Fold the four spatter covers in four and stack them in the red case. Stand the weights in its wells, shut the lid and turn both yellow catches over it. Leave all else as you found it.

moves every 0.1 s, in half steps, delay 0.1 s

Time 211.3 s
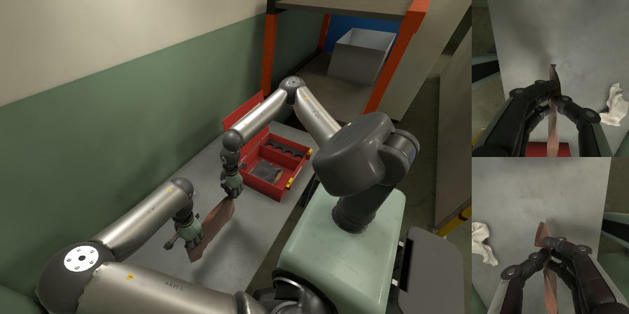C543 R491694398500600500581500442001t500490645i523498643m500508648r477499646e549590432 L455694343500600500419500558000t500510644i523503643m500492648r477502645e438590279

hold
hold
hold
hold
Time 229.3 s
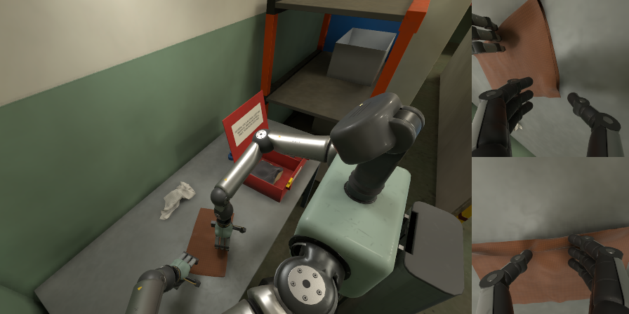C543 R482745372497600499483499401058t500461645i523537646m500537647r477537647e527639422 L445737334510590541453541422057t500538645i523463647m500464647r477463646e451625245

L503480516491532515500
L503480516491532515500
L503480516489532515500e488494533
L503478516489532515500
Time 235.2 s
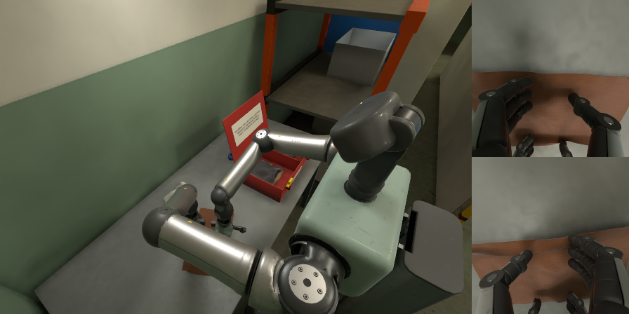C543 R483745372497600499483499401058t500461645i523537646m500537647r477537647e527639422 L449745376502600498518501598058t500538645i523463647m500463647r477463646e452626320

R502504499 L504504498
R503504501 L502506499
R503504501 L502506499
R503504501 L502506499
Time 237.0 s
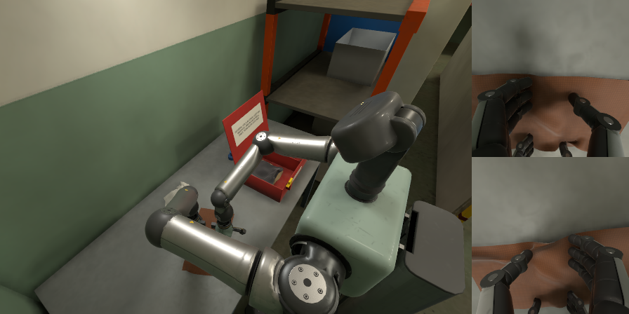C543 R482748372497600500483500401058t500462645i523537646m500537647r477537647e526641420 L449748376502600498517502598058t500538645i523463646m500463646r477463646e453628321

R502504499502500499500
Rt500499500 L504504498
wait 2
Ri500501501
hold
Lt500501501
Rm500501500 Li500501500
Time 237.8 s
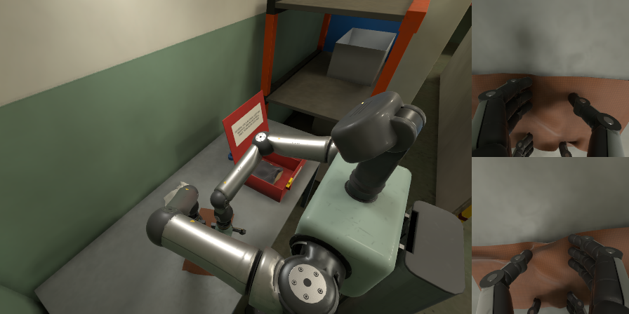C543 R482748372498600501483500401058t500461645i523537647m500537646r477537647e526641420 L449748376502600497517503598057t500538645i523463647m500463647r477463646e453628321

Rt500502500i500498500m500498500r500498500 L504506498t500498500i500502500m500502500r500502500
Rt500505500i500495500m500495500r500495500 Lt500495500i500505500m500505500r500505500
hold
Rt500505500i500495500m500495500r500495500 L501504497497500499500t500495500i500505500m500505500r500505500
Rt500505500i500495500m500495500r500495500 Lt500495500i500505500m500505500r500505500
Rt500505500i500495500m500495500r500495500 L501506497t500495500i500505500m500505500r500505500
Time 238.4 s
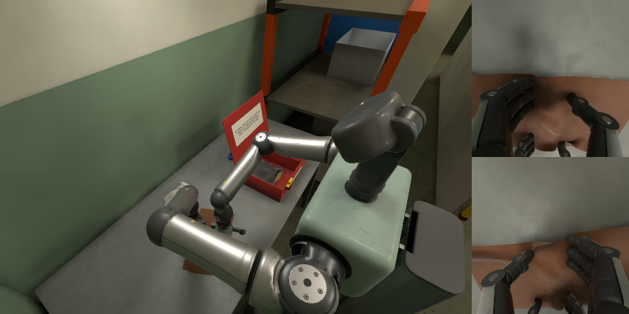C543 R482748372498600501483500402050t500465645i523533646m500532646r477532647e526641420 L449748376502600497517503598050t500535645i523466647m500468647r477468647e454628322

Rt500505500m500495500r500495500 L503506497t500495500i500505500m500505500r500505500
Rt500505500i500496500m500495500r500495500 Lt500495500i500505500m500505500r500505500
Rt500505500i500496500m500495500r500495500 Lt500495500i500505500m500505500r500505500
R502506499498500501500t500505500i500496500m500495500r500495500 L503504497t500495500i500505500m500505500r500505500
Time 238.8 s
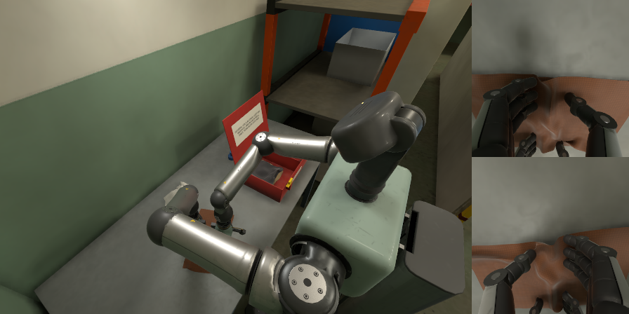C543 R482748372498600501483501402041t500468645i523528646m500527646r477527647e526641420 L449748376502600497517503598040t500531645i523471646m500473647r477474647e453628322

Rt500505500i500496500m500495500r500495500 Lt500495500i500505500m500505500r500505500
R504504498t500505500i500496500m500495500r500495500 Lt500495500i500505500m500505500r500505500
R504504498t500505500i500496500m500495500r500495500 L501506497i500505500m500505500r500505500
Rt500505500i500496500m500496500r500495500 Lt500496500i500504500m500505500r500505500
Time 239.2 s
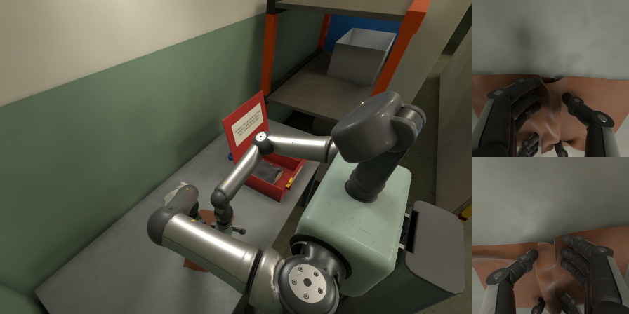C543 R482748372497600501483500402032t500472645i523524646m500522646r477522647e526641420 L449748377502600497517503598030t500527645i523476646m500479647r477479647e454628322

Rt500505500i500496500m500495500r500495500 L502504495t500496500i500504500m500505500r500505500
Rt500505500i500496500r500495500 Lt500496500i500504500m500505500r500505500
Rt500505500i500496500m500496500r500495500 Lt500496500i500504500m500505500r500505500
R504506498t500505500i500496500m500496500r500495500 L501506497t500496501i500504501m500505500r500505500
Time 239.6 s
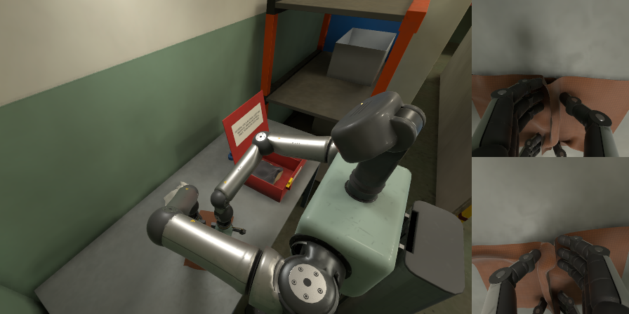C543 R482748372497600501483500402023t500477645i523519646m500518646r477517647e526641420 L449748376502600497517503598021t500523644i523481646m500484647r477485647e453628322

Ri500496500m500496500r500494499 Li500504501m500505500r500505500
R504504498t500504500i500496500m500496500 Lt500496501i500504501m500505500r500505500
Rt500504500i500496500m500496500r500495500 L503506497t500495500i500505500m500505500r500505500
Rt500504500i500496500m500495500r500495500 Lt500495500i500505500m500505500r500505500
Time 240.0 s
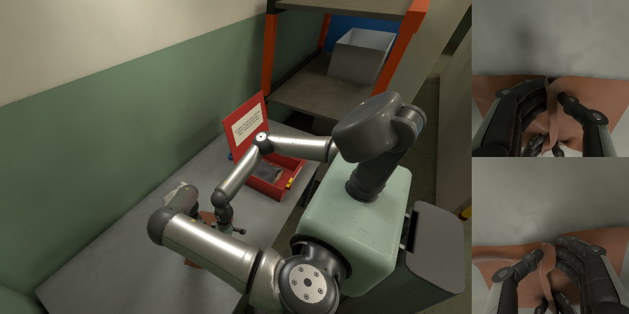C543 R482748372497600500483500402017t500480645i523516646m500514646r477511646e526641420 L449748376502600497517503598013t500519645i523485647m500489647r477490647e454628322

R502506499t500499500i500496500m500495500 L502504495t500495500i500505500m500505500r500505500
Rt500499500i500496500m500495500r500495500 Lt500498500i500505500m500506500r500505500
R504506498i500495500m500494500r500495500 L501506497t500500499i500505500m500507499r500505500
Ri500495500m500494500r500495500 L501506497i500505500m500507499r500505500
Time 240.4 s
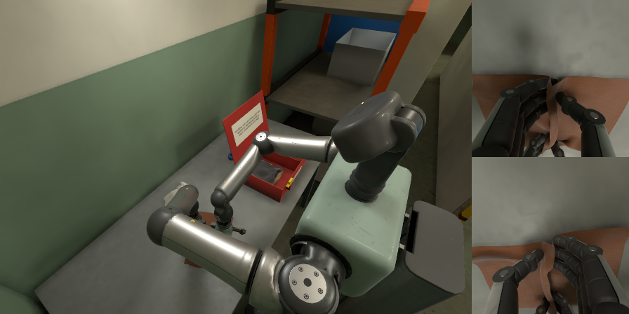C543 R482748372497600500483500402014t500479645i523512647m500511647r477508647e526641420 L449748376502600497517503598008t500517645i523490647m500492648r477495647e454628322

R503504501i500495500m500494500r500494500 Li500505500m500503499
Ri500495500m500498500r500494500 Lt500499500i500505500
R503506503t500501500i500494500m500499499r500495499 Lt500499500i500505500
Ri500494500 Li500505500
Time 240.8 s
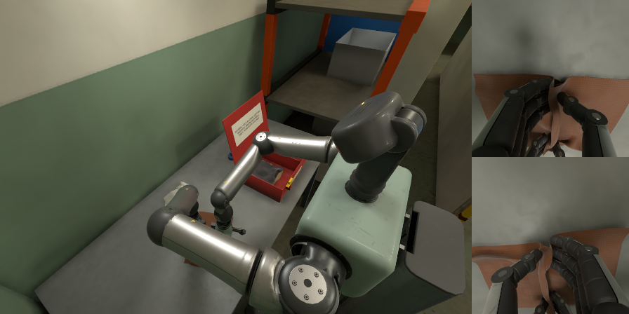C543 R482748372497600500483500402013t500477645i523508647m500508648r477503648e526641420 L449748376502600496517503598007t500519645i523494647m500495647r477499647e454628322

Ri500493499 L502504499i500501499m500502499r500502499
Rt500502499i500499499m500499499 Lt500491497i500503498m500506498r500505498
Rt500508497i500497498m500495498r500495498 Lt500485494i500506496m500509496r500508496
R504504500t500514495i500495497m500492497r500492496 Lt500482492i500508496m500511495r500509495
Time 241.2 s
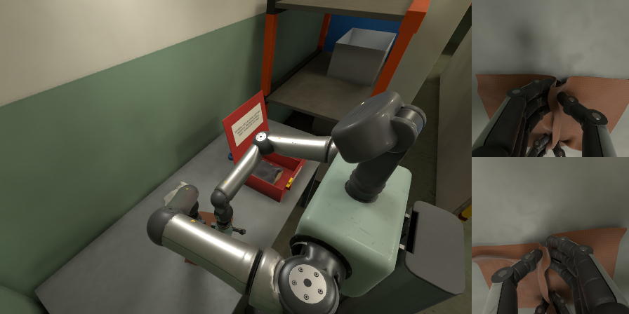C543 R482748372497600500483500402011t500479645i523503646m500507646r477501647e526641420 L449748376502600496517503598005t500518645i523497646m500496647r477500647e454628322

Rt500517493i500492496m500491496r500490495 Lt500484493
Rt500516494m500492497r500491496
Lr500506497
Rt500511496
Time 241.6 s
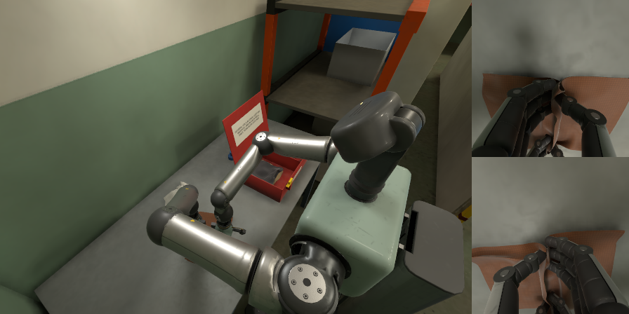C543 R482748372497600500483500402002t500485643i523500644m500505646r477498645e526641420 L449748376502600496518503598003t500516644i523500644m500496647r477503645e454628322

hold
Rt500511496m500492497
hold
R504500498500498500500 L501502497502496499500
R504498498500494500500 L501500497504494498500
R504498498502492499500 L501498497504492500500
R504496498502494499500 L502498499503492501500
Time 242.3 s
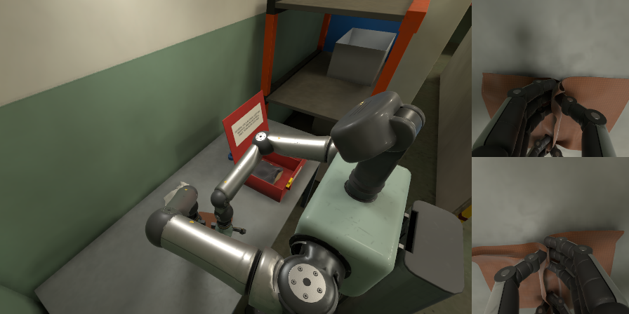C543 R482748372497600500486500401002t500485643i523499644m500505646r477497645e526640420 L449748376503600498515501599003t500516644i523500644m500496647r477503645e452628320

R504496498500496500500 L502498499502496499500
Rt500511495i500496499
hold
Rt500511495m500491496
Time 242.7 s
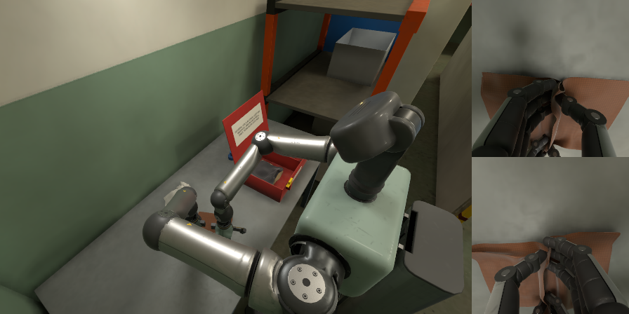C543 R482748372497600501488500401002t500486643i523496643m500505646r477497645e526640420 L449748376503600499512500599003t500516644i523500644m500496647r477503645e452628319

R502498499 L500496500
R503488501 L500488500
R503476501t500512495 L502476499
R503462501 L502462499t500486494
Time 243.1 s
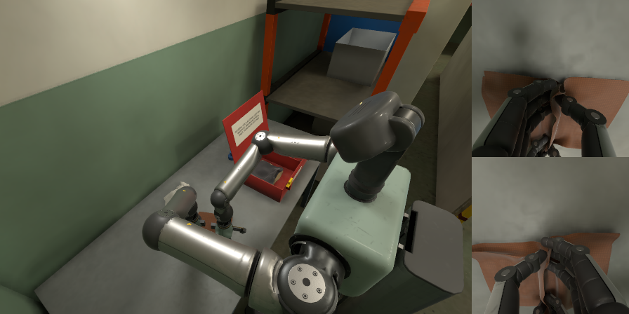C543 R482747372498600501488500401002t500486643i523495643m500505646r477497645e526640420 L449747376503600499512500599002t500515644i523501644m500496647r477503645e452627319

R504452500 L502452499
R504444500501502502500 L500442500
R504438500 L500438500
R504438500 L500436500500498500500
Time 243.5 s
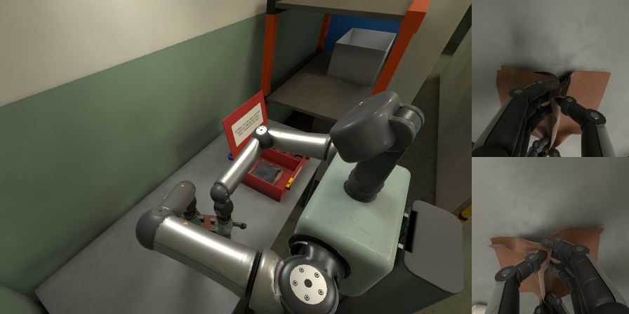C543 R483735372497600501487500401002t500486643i523495643m500506646r477497645e527632424 L449735376503600500512500599002t500515644i523503643m500496647r477503645e450618315

R503438503500498500500e499450509 L499436498i500501500
R503438503500494500500e498430505 L500436496500494500500
R504438505500490500500e501436506 L499438494500490500500
R505438507500490500500e504436505 L501436493500490500500
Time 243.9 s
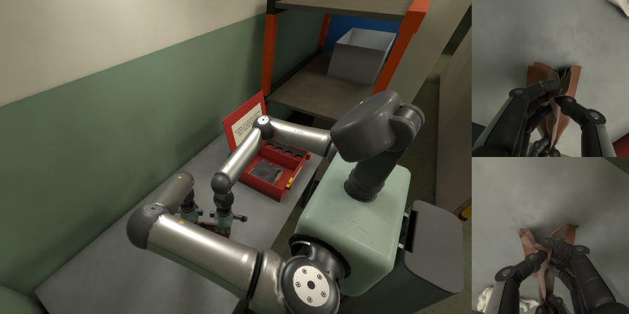C543 R482722373496600500491500400002t500486643i523495643m500506646r477497645e527620426 L449722376503600500509499600002t500515644i523503643m500496647r477503645e449610311

R506440508500490500500e505438502 L502436495500488500500
R507440512500486500500e512444508 L504438494498484501500
R510444518499482498500e515446509 L507442495498482501500
R511446526501476497500e520438511 L512446497500476500500
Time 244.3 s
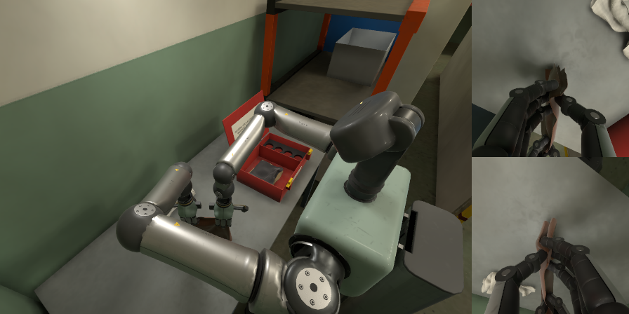C543 R483709375496600500501500400002t500486643i523495643m500506646r477497645e529606427 L449709374503600500499500600002t500515644i523503643m500496647r477503645e449603307

R510448533502472499500e527440517 L515446500500470500500
R512452534500468500500 L521452498499468498500
R512450538500468500500 L522448500500466500500
R512450538500468500500 L522450500498466501500
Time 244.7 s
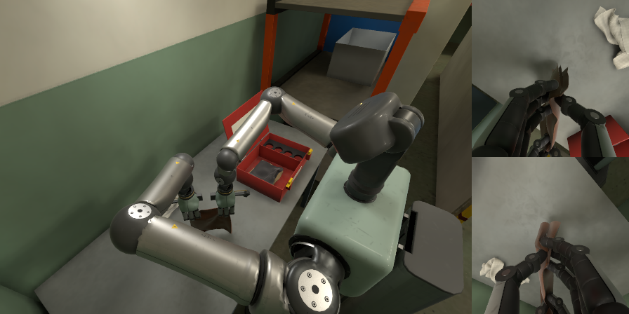C543 R485698382496600499523500403002t500487643i523495643m500506646r477497645e536595432 L452698374503600501477499597002t500515644i523503643m500496647r477503645e449599304

R510450539500468500500 L522452500499468498500e509468501
R509452537500468500500m500490496 L522454501499468498500e513456501
R509456537502468499500 L524456501500466500500e512466502
R509462537502468499500 L527460502500466500500e510474504
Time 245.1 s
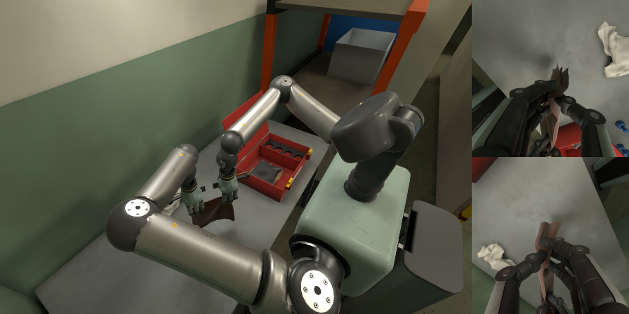C543 R487687390496600498546500411002t500487643i523495643m500506647r477497645e543588436 L457687375503600502454500589002t500515644i523503643m500496647r477503645e451591303

R506466534500468500500 L527464502500468500500e514470507
R504468535499468498500 L528468503500468500500e513476510
R504468535499468498500 L530470505500468500500e513476510
R505470533500470500500 L528472505500470500500e517470510
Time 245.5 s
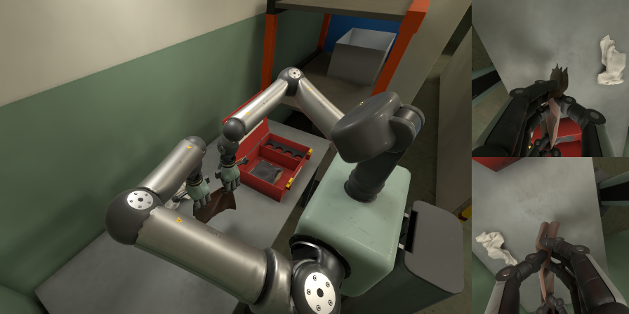C543 R488680398497600497566500425002t500487643i523495643m500506647r477497645e549583438 L462680376502600503433499574002t500515644i523503643m500495647r477503645e454585304

R504474531503472501500i500499500 L526472504500472500500e515476509
R504478524502478499500 L522478501499476498500
R503482516500484500500 L515484500500482500500
R501490508500490500500 L508492499500490500500
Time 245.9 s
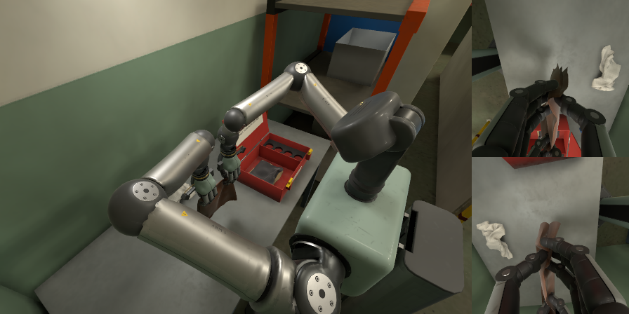C543 R488675404498600497580500439002t500487643i523494643m500506647r477497645e553579439 L467675377502600503420500560002t500515644i523503643m500495647r477503645e456581304

L504496498
hold
hold
hold
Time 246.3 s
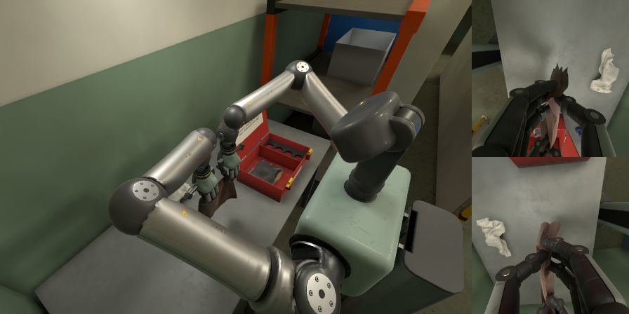C543 R488674405498600497581500442002t500487643i523494643m500506647r477497645e553579439 L468674377502600503418500558002t500515644i523503643m500495647r477503645e456581305

hold
hold
hold
hold
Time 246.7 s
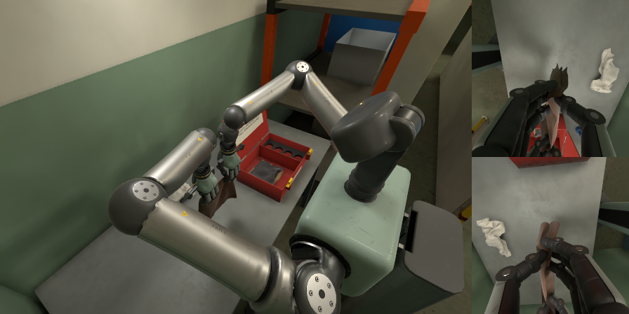C543 R488674405498600497581500442002t500487643i523494643m500506647r477497645e553579439 L468674377502600503418500558002t500515644i523503643m500495647r477503645e456581305

B500498500
B500491500
B499482500
B499473500
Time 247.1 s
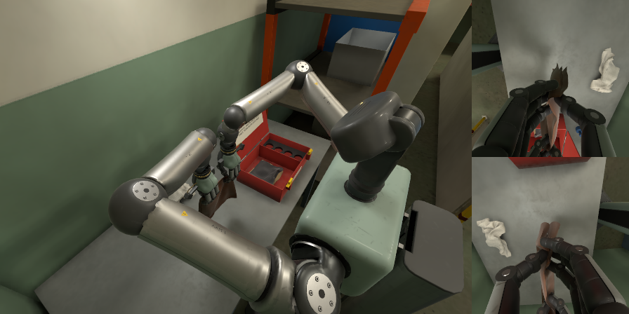C543 R489674406498600498581500442002t500487643i523494643m500506647r477497645e556579442 L469674378502600503418500558002t500515644i523503643m500495647r477503645e458581307

B499464500
B499457500
B498450500
B498444500
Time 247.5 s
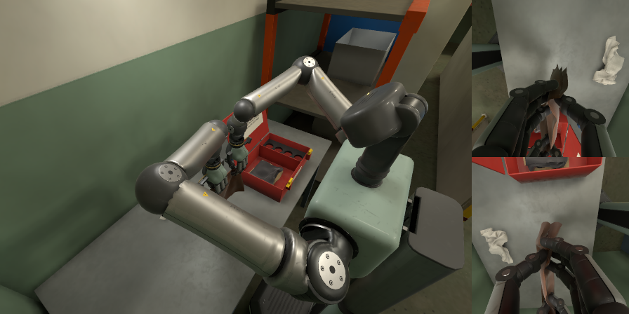C543 R500674420498600497581500442002t500487643i523494643m500506647r477497645e567579457 L479674392502600503418500558002t500515644i523503643m500495647r477503645e469581322

B498439500
B498436500
B497433500
B497432500
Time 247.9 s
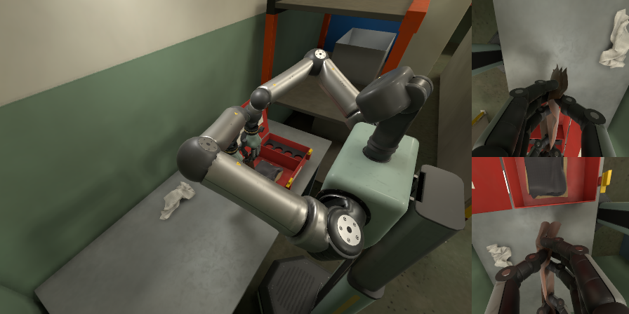C543 R516674441498600497581500442002t500487643i523494643m500506647r477497645e583579478 L496674413502600503418500558002t500515644i523503643m500495647r477503645e486581344

B498431500
B498434500
B498437500
B498441500
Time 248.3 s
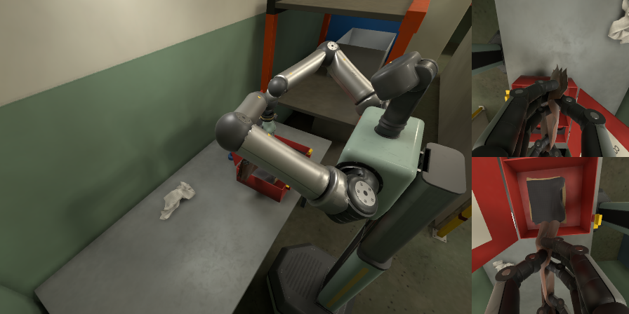C543 R534674465498600497581500442002t500487643i523494643m500506647r477497645e601579502 L514674437502600503418500558002t500515644i523503643m500495647r477503645e504581367

R500498496 B498445500
B498453500
B499459500
B499467500
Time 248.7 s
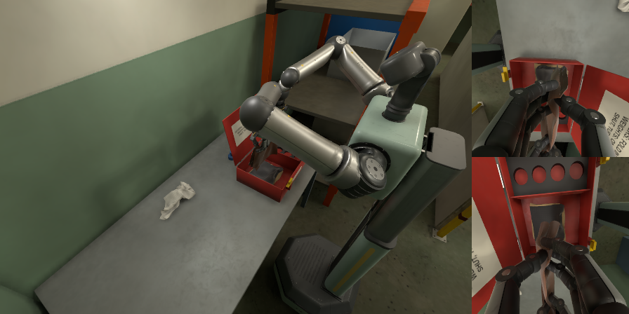C543 R548674484498600497581500442002t500487643i523494643m500506647r477497645e614579519 L528674456502600503418500558002t500515644i523503643m500495647r477503645e517581384

B499476500
B499485500
hold
hold
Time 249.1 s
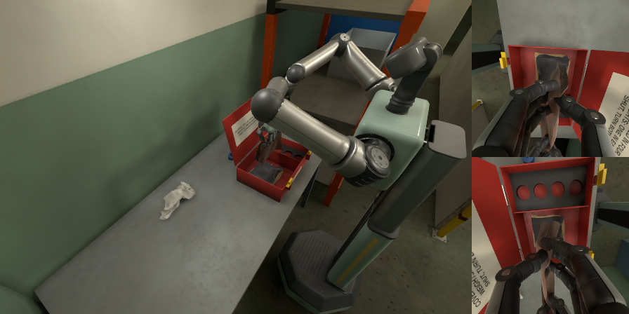C543 R554674491498600497581500442002t500487643i523494643m500506647r477497645e619579524 L534674463502600503418500558002t500515644i523503643m500495647r477503645e521581389

hold
hold
hold
hold
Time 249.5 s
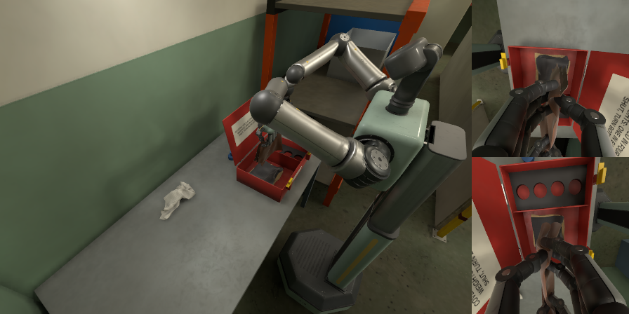C543 R553674490498600497581500442002t500487643i523494643m500506647r477497645e619579524 L533674462502600503418500558002t500515644i523503643m500495647r477503645e521581389

R504498500
hold
hold
hold
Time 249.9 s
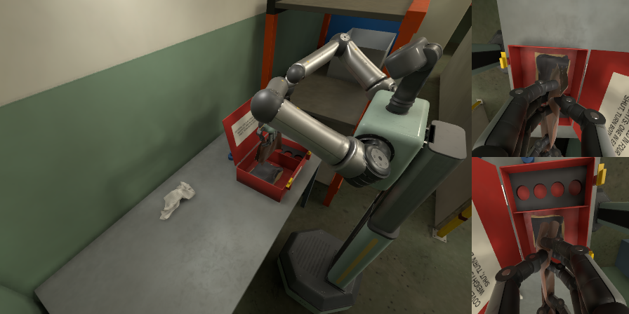C543 R554674490498600497581500442002t500487643i523494643m500506647r477497645e619579524 L533674462502600503418500558002t500515644i523503643m500495647r477503645e521581389

hold
hold
hold
hold
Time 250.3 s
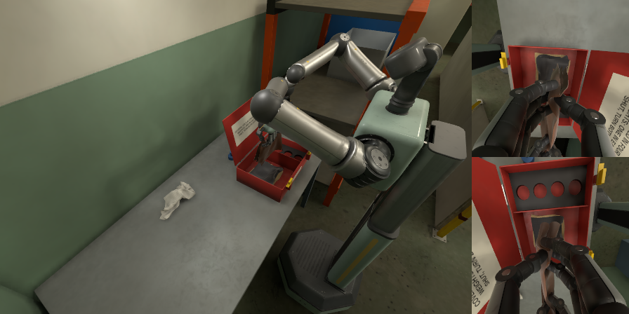C543 R553674490498600497581500442002t500487643i523494643m500506647r477497645e619579524 L533674462502600503418500558002t500515644i523503643m500495647r477503645e521581389

hold
hold
hold
hold
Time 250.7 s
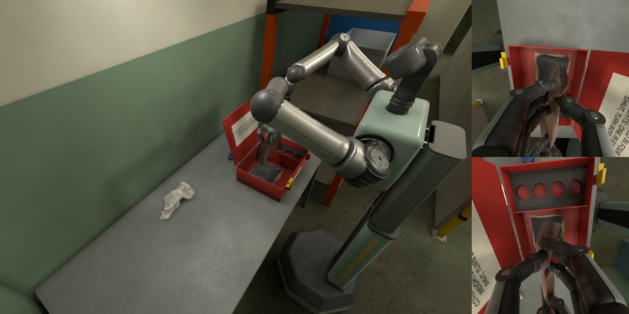C543 R553674490498600497581500442002t500487643i523494643m500506647r477497645e619579524 L533674462502600503418500558002t500515644i523503643m500495647r477503645e521581389

hold
hold
hold
hold
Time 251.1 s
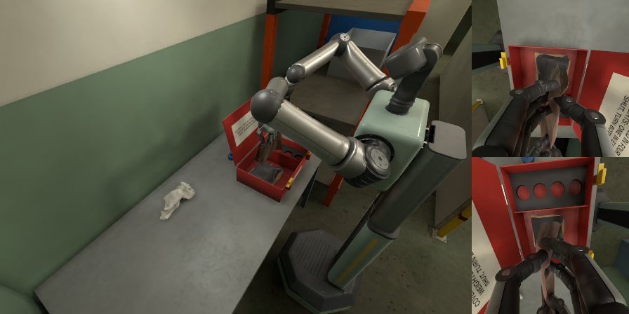C543 R553674490498600497581500442002t500487643i523494643m500506647r477497645e619579524 L533674462502600503418500558002t500515644i523503643m500495647r477503645e521581389

hold
hold
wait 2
R502500499
R496504502 L496504502
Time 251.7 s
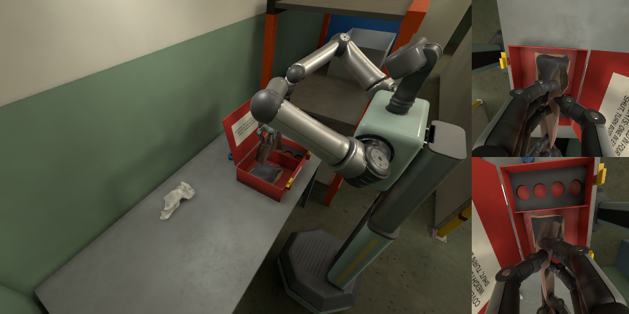C543 R553674490498600497581500442002t500487643i523494643m500506647r477497645e619579524 L533674462502600503418500558002t500515644i523503643m500495647r477503645e521581389

R490510507501500502500 L490510507501500502500
R481518512502500504500 L481518510502500504500
R478522514502500504500 L475522513503500503500
R472526516503500503500 L472526516503500503500
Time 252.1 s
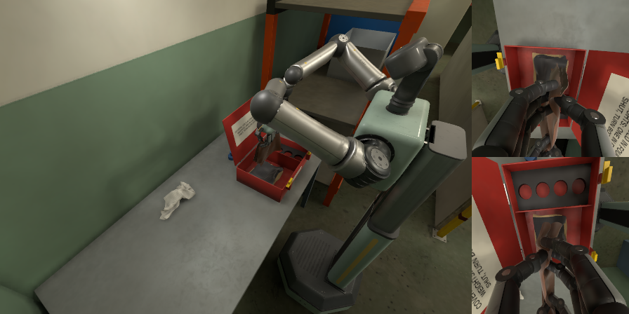C543 R550677492496600498581502442002t500487643i523494643m500506647r477497645e616582524 L530677464500600504419498558002t500515644i523503643m500495647r477503645e521583391

R470528517504500505500 L470528517504500505500
R470528517504500505500 L470530517502500506500
R470528517502500506500 L470528517502500506500
R472530516502500506500 L472528516504500505500
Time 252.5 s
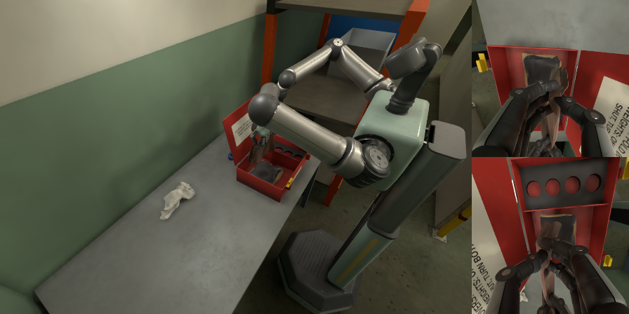C543 R543684496494600500581505442002t500487643i523494643m500506647r477497645e612586523 L523684468498600506419495558002t500515644i523503643m500495647r477503645e520587395

R474530515504500505500 L474530515504500505500
R481534510504500505500 L479534513504500505500
R486538508502500506500 L486538508504500505500
R493542505502500506500 L493542503
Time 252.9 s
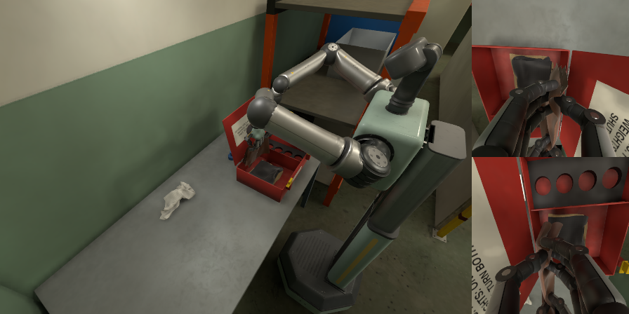C543 R538690499491600502581509442002t500487643i523494643m500506647r477497645e609589522 L518690471495600508419491558002t500515643i523503643m500495647r477503645e519591396

R494542502 L495544504502500504500
R496546502502500504500e486524497 L497546503504500505500e499522513
R498544501502500506500 L498544501e498522510
R504542498504500505500 L503542497504500505500i500501499
